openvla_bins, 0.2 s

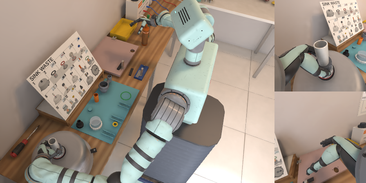R -15 -398 1334, -75 64 16, -48 -70 53, 81, tips 13 -10 103, 18 89 104, 3 90 105. L -370 256 946, 29 17 94, 81 48 -34, 53, tips 13 -6 105, 20 -72 105, 5 -72 105. Base. Camera 1839, 6 -63 -77

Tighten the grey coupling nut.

128 128 128 128 128 128 255 128 128 128 128 128 128 128 128 128 128 129 129 132 83 72 184 128 129 128 128 127 128 128 127 128 128 128 128
